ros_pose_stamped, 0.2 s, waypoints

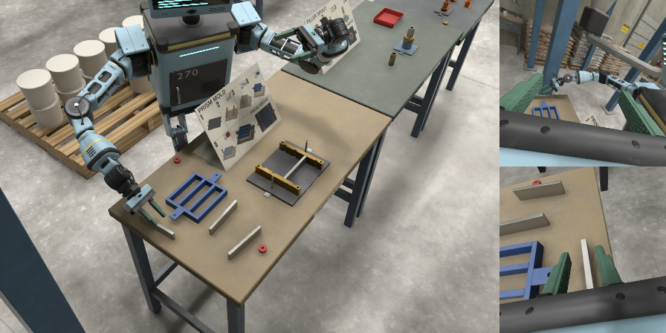R 645 -373 936, 68 44 -59, 54 -84 -1, 36. L 492 195 1413, 0 -100 -7, -99 -1 15, 110. Base. Camera 1696 -506 2278, -62 29 -73, 42 91 1
right_pose: {position: {x: 0.6453, y: -0.3728, z: 0.9362}, orientation: {x: -0.854, y: -0.250, z: -0.436, w: 0.131}}
right_gripper: {position: 0.0359}
left_pose: {position: {x: 0.4922, y: 0.1952, z: 1.4135}, orientation: {x: 0.556, y: -0.477, z: 0.444, w: 0.516}}
left_gripper: {position: 0.1100}
base: {forward: 0.0000, left: 0.0000, turn_left: 0.000}

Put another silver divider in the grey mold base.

right_pose: {position: {x: 0.6456, y: -0.3729, z: 0.9367}, orientation: {x: -0.855, y: -0.250, z: -0.436, w: 0.131}}
left_pose: {position: {x: 0.4922, y: 0.1950, z: 1.4136}, orientation: {x: 0.556, y: -0.476, z: 0.446, w: 0.516}}
base: {forward: -0.0033, left: 0.0045, turn_left: -0.027}
